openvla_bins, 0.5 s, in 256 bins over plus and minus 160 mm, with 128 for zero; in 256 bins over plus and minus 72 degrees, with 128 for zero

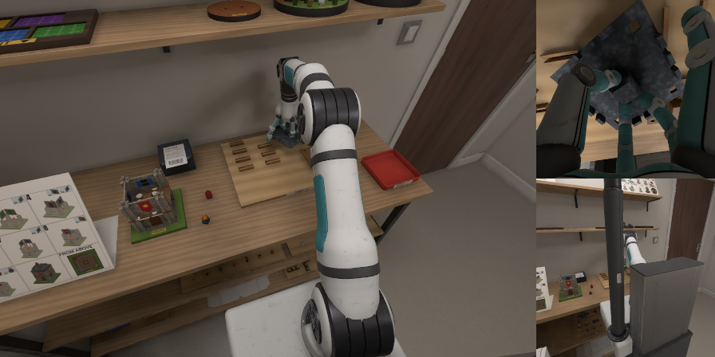R 84 -190 975, 6 63 77, 72 51 -47, 27, tips 0 -22 146, 89 -29 145, 13 17 146, -13 17 146, -89 -29 145. Base. Head -18 49. Camera 717, 0 -65 -76

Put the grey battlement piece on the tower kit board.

186 112 176 132 156 158 20 128 128 128 128 128 128 128 128 128 128 128 128 128 128 128 128 128 128 128 128
